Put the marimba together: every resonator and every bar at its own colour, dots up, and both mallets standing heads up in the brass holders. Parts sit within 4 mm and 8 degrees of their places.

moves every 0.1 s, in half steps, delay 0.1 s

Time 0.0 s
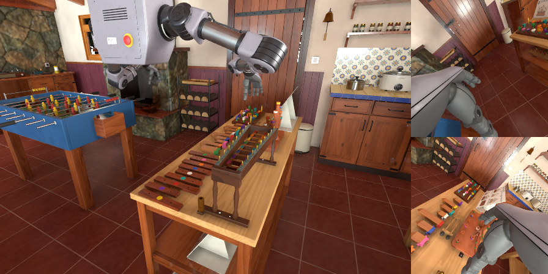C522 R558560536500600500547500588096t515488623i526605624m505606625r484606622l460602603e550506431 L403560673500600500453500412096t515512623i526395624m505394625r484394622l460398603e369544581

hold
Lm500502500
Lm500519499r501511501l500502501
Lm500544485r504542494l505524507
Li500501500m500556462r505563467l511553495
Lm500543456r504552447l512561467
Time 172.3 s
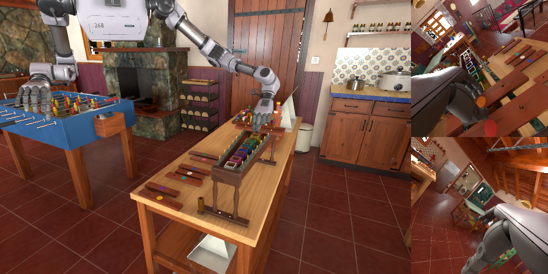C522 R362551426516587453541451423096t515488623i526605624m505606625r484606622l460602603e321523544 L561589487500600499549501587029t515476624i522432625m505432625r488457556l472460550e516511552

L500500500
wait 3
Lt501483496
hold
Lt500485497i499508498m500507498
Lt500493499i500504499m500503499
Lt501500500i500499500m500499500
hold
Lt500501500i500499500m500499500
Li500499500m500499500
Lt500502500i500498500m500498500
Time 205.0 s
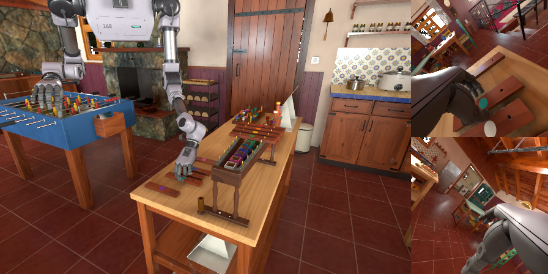C522 R366551436516587453541451423096t515488623i526605624m505606625r484606622l460602603e325523554 L473639462500600499547501588036t515479624i523427625m505427625r489460566l473462559e456541538

L501504501
hold
Lt500499500i500502500m500501500
Lt500495500i499505500m500504500
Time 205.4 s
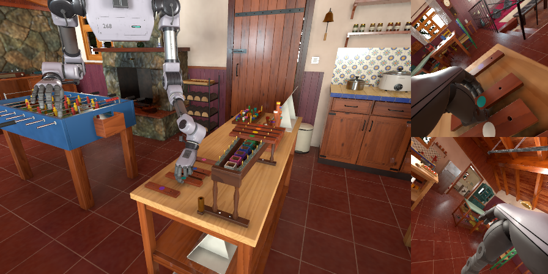C522 R366551436516587453541451423096t515488623i526605624m505606625r484606622l460602603e325523554 L473640463500600499547501588036t515478624i523428625m505428625r489460566l473462559e456541538

Li499505500
Lt500495500i499506500m500504500
Lt500497499i500502499m500501500
Lt501490498i500505499m500503499r500500498l500500499
Lt502483496i499508498m500506498r500500497l500500497
Lt502482495m500507497
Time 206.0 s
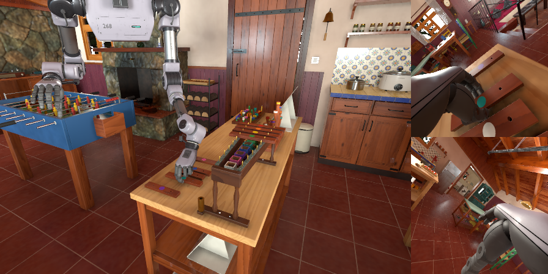C522 R366551436516587453541451423096t515488623i526605624m505606625r484606622l460602603e325523554 L473640463500600499547501588030t515476624i522431626m505430625r489460565l473462559e456541538

Lt502482495i499510497m500508497r500500497
Li499511497r500500497l500500498
Ll500500498
Lr500500497l500500498
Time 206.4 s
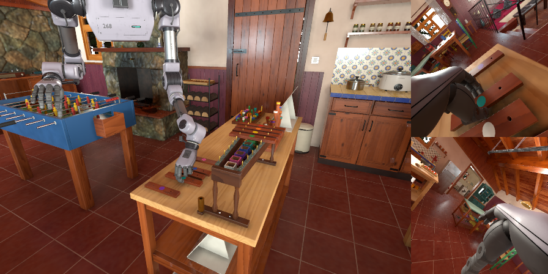C522 R366551436516587453541451423096t515488623i526605624m505606625r484606622l460602603e325523554 L473640463500600499547501588029t515475624i522431625m505431625r489460561l473462556e456541538

Ll500499498
L500498500
L500486500r500499498l500499498
L501470499
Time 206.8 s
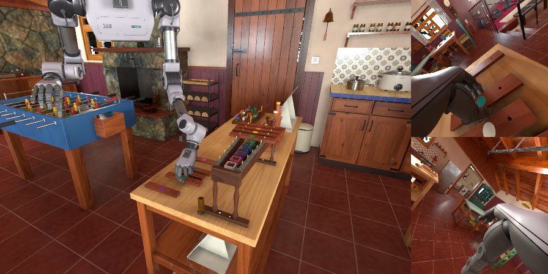C522 R366551436516587453541451423096t515488623i526605624m505606625r484606622l460602603e325523554 L473638463500600499547501588029t515475624i522431625m505431625r488459558l473461553e456541538

L504444499
L509420498r500499499l500499499
L514402498
L520396498501500501500
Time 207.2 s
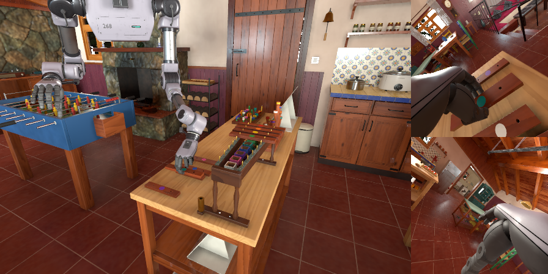C522 R366551436516587453541451423096t515488623i526605624m505606625r484606622l460602603e325523554 L475620462500600499547501589029t515475624i522431625m505431625r488458557l472460552e452541546

L523390498m500508498r500499499l500499499
L527390497
L534396496
L546398494
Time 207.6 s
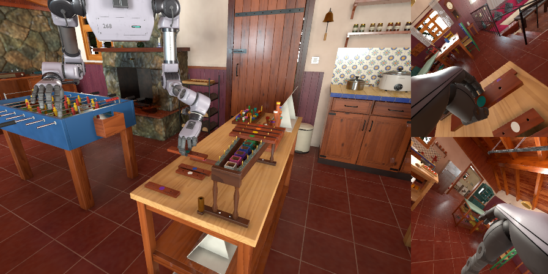C522 R366551436516587453541451423096t515488623i526605624m505606625r484606622l460602603e325523554 L481600462500600499547501589029t515475624i522431625m505431625r488457556l472460551e454542551

L561408493
L575420491
L591436490
L598456489
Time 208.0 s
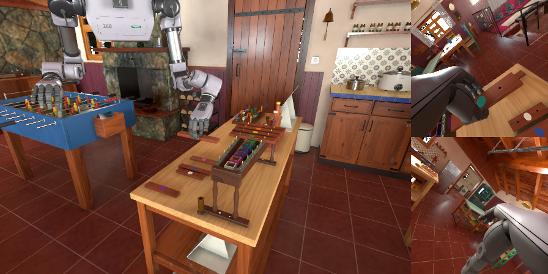C522 R367551436516587453541451423096t515488623i526605624m505606625r484606622l460602603e325523554 L499581460500600499547501588029t515475624i522431625m505431625r488457556l472460551e472540551

L604474489
L608486488500500500500
L608494488
L602498488
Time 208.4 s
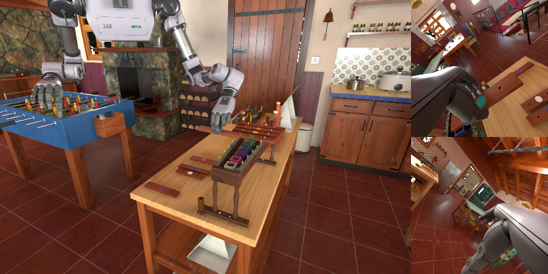C522 R367551436516587453541451423096t515488623i526605624m505606625r484606622l460602603e325523554 L522579457499600500547500588029t515475624i522431625m505431625r488457556l472460551e493533547

L597500490
L590502491
L577506492
L565508492
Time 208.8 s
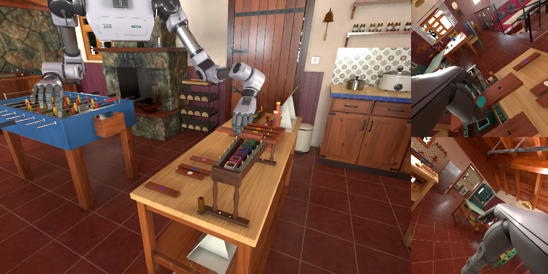C522 R367551436516587453541451423096t515488623i526605624m505606625r484606622l460602603e325523554 L538580455499600500547501588029t515475624i522431625m505431625r488457556l472460551e504526539

L544510495
L523512498
hold
hold
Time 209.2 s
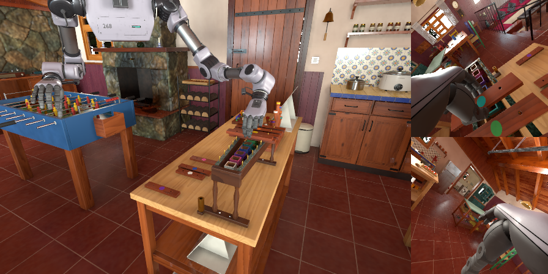C522 R366551436516587453541451423096t515488623i526605624m505606625r484606622l460602603e325523554 L544582455499600500547501588029t515475624i522431625m505431625r488457556l472460551e506524535

hold
hold
L499502499
L499506499499502499500
L499508499
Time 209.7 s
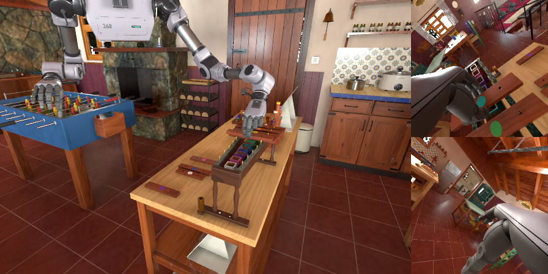C522 R366551436516587453541451423096t515488623i526605624m505606625r484606622l460602603e325523554 L544582454500600499547501588029t515475624i522431625m505431625r488457556l472460551e506524535

L500510500499500499500
L501512499
L500512500
L500510500
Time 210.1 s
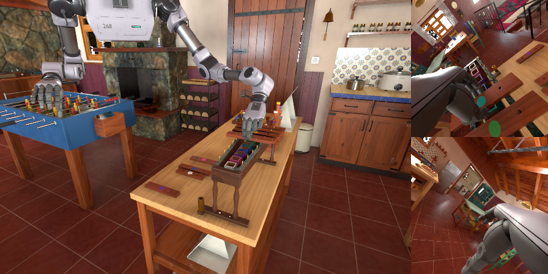C522 R366551436516587453541451423096t515488623i526605624m505606625r484606622l460602603e325523554 L544585454501600499547501588029t515475624i522431625m505431625r488457556l472460551e505524534

L500510500
L500512500
L500512500
L500510500
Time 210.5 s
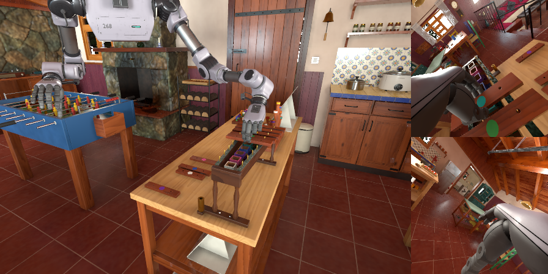C522 R366551436516587453541451423096t515488623i526605624m505606625r484606622l460602603e325523554 L544587454501600499547501588029t515475624i522431625m505431625r488457556l472460551e505524533

L500510500
L500508500
L500504500
L500500500
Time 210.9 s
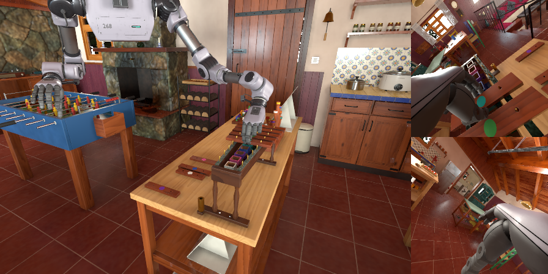C522 R366551436516587453541451423096t515488623i526605624m505606625r484606622l460602603e325523554 L544588454501600499547501588029t515476624i522431625m505431625r488457556l472460551e504524533

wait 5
Lt500488497i500507498m500506498
Lt500496500i500502500m500502500
Lt500501500i500499500m500499500
hold
Li500499500m500499500
Lt500501500i500499500m500499500
Lt500503500i500497500m500497500
Lm500497500
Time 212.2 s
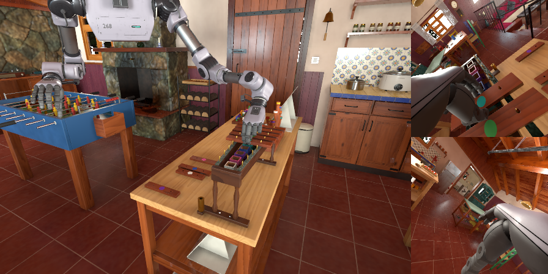C522 R366551436516587453541451423096t515488623i526605624m505606625r484606622l460602603e325523554 L544588454501600499547501588033t515477624i523429626m505429625r488457556l472460551e504524533

Lt500504500
hold
L500498500t500504500
L501486501m500501500
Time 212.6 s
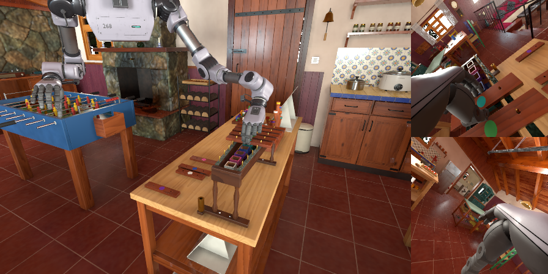C522 R366551436516587453541451423096t515488623i526605624m505606625r484606622l460602603e325523554 L544588454501600499547501588037t515478624i523427626m505426625r488457556l472460551e504524533

L496474504t500504500
L475460514
L449458527t500499500r500502504l500502504
L423474540m500499500r500503506l501503505
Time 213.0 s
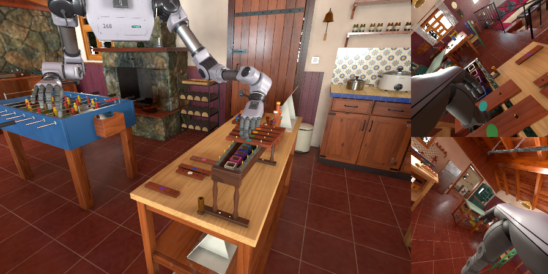C522 R367551436516587453541451423096t515488623i526605624m505606625r484606622l460602603e325523554 L537580458501600499547501588039t515481624i523427626m505427625r488458558l472461553e504526542

L410494547i500499500r500502508l501502506
L402508549l500501505
L404518550r500500504
L406530548l500500502
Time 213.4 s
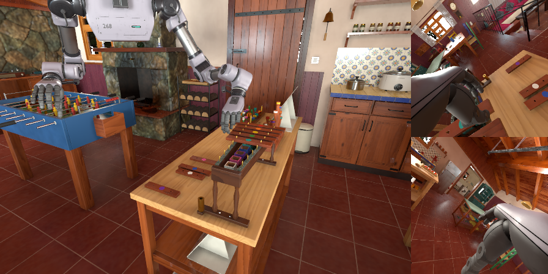C522 R366551436516587453541451423096t515488623i526605624m505606625r484606622l460602603e325523554 L516582469501600498547501588039t515480624i523426626m505426625r489460565l473463559e495532560

L413540544500500503500l500500501
L419554542r500500501
L425566539501500501500
L432578535
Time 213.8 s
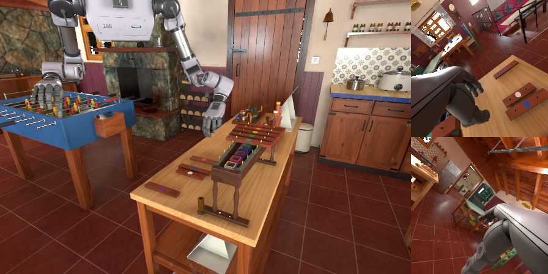C522 R367551436516587453541451423096t515488623i526605624m505606625r484606622l460602603e325523554 L501592477500600499547501588039t515480624i523426626m505426625r489460566l473462559e479536569

L441588530
L452592525
L458594522
L465590518
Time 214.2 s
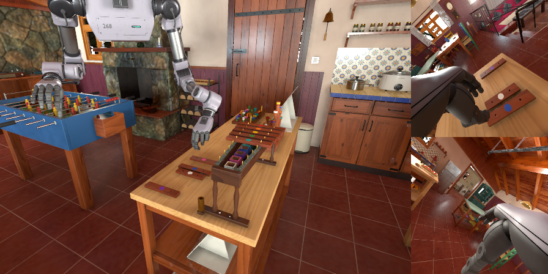C522 R366551436516587453541451423096t515488623i526605624m505606625r484606622l460602603e325523554 L490612483500600499547501588039t515480624i523426626m505426625r489460566l473462559e466539569

L471584513
L483568508
L493552504
L499532501
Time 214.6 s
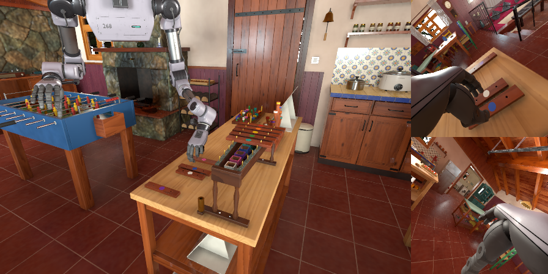C522 R366551436516587453541451423096t515488623i526605624m505606625r484606622l460602603e325523554 L486628485500600499547501588039t515480624i523426626m505426625r489460566l473462559e462540565

L500518500
hold
hold
L500498500501500501500
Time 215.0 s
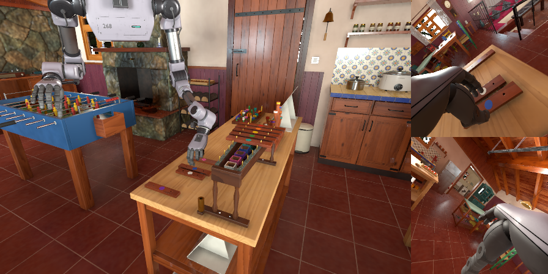C522 R366551436516587453541451423096t515488623i526605624m505606625r484606622l460602603e325523554 L486630485500600499547501588039t515480624i523426626m505426625r489460566l473462559e463540563

hold
L500500500
hold
L500504500t500499500i500502500m500502500
L500512500t500497500i500503500
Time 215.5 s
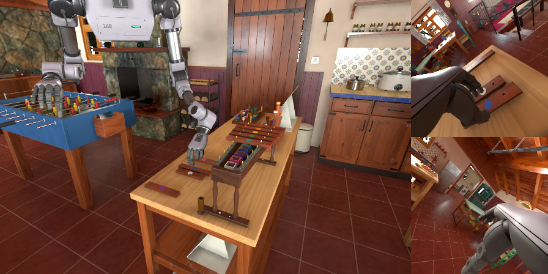C522 R366551436516587453541451423096t515488623i526605624m505606625r484606622l460602603e325523554 L486630485499600500547501588039t515480624i523426626m505426625r489460566l473462559e463540563

L499524499t501491499i500505499m500504499r500500498l500500498
L499534499t500499500i500501500m500501500r500500501l500500501
L500540500i500499500m500499500r500500501l500500501
L500534500r500500501
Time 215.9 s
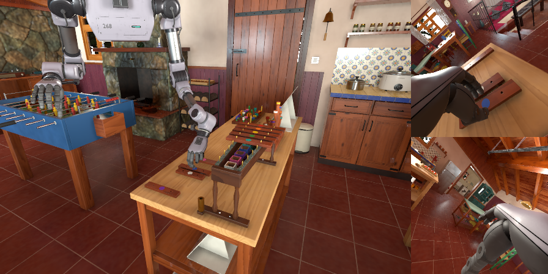C522 R366551436516587453541451423096t515488623i526605624m505606625r484606622l460602603e325523554 L486636485499600500547501588031t515475624i523429625m505429625r489460566l473463559e464541559

L500522500m500499500
hold
L499506501501500499500
Lm500497501
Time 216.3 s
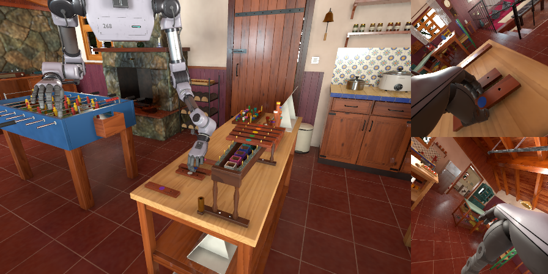C522 R367551436516587453541451423096t515488623i526605624m505606625r484606622l460602603e325523554 L486639485499600499547501588034t515478624i523428625m505430624r489460566l473462560e464541557

Lt500499500i500502500
Lt500496500i500505500
L499502501m500498501
Lt500501500i500502500
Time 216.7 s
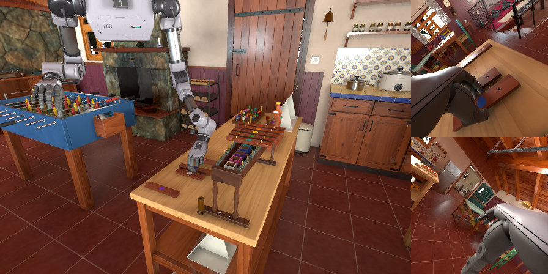C522 R367551436516587453541451423096t515488623i526605624m505606625r484606622l460602603e325523554 L486639485500600499547501588032t515477624i523430625m505430624r489460566l473462560e464541557

Lt501494499i500503499m500501500r500500499l500500499
Lt501488497i500506498m500504499r500500497l500500497
Lt502482496i499508498m500506499
Lr500500497
Li499509498m500506498r500500497l500500498
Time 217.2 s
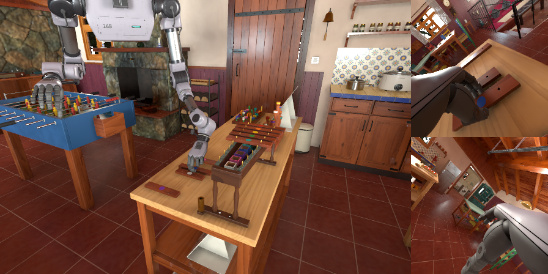C522 R367551436516587453541451423096t515488623i526605624m505606625r484606622l460602603e325523554 L486639485500600500547500588029t515475624i522431625m505431624r489460563l473462557e464541557

Ll500500498
Lr500500497l500500498
L500498500r500500497l500500498
L500486500
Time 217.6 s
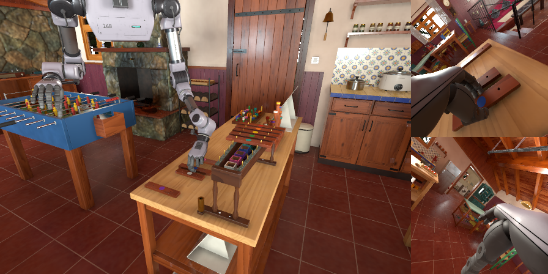C522 R366551436516587453541451423096t515488623i526605624m505606625r484606622l460602603e325523554 L486639485500600500547500588029t515475624i522431625m505431624r489460560l473462555e464541557

L500468500r500499497l500499498
L506442500500498500500
L511416501500496500500
L517400501500494500500r500499499l500499498
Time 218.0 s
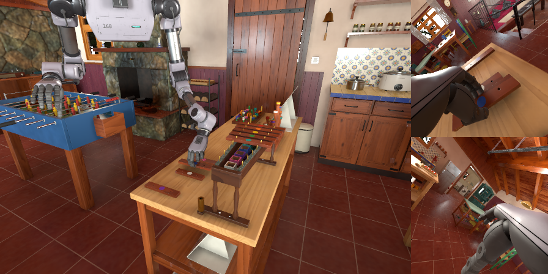C522 R366551436516587453541451423096t515488623i526605624m505606625r484606622l460602603e325523554 L487628485500600500546500589029t515475624i522431625m505431624r488459557l473462553e463540564

L521392500500492500500
L524390500500490500500
L526392498500490500500
L533394500501490501500
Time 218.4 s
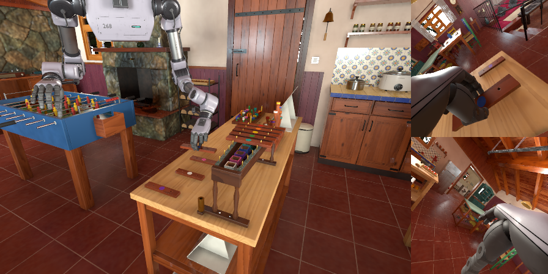C522 R366551436516587453541451423096t515488623i526605624m505606625r484606622l460602603e325523554 L492604485501600500540500592029t515475624i522431625m505431624r488458556l472461551e466537575

L544398501501490501500
L561406498500488500500
L575416499499488501500
L589434500499488501500
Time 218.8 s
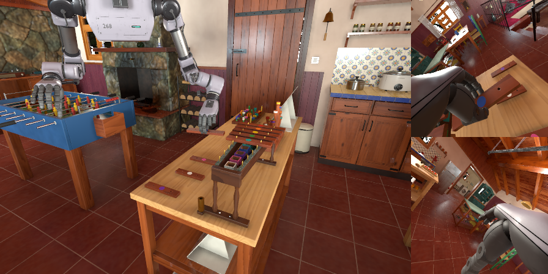C522 R366551436516587453541451423096t515488623i526605624m505606625r484606622l460602603e325523554 L503584485500600500532500595029t515475624i522431625m505431624r488458556l472461551e483531582

L600450500500488500500
L605470499500490500500
L612484498500490500500
L613494499500490500500
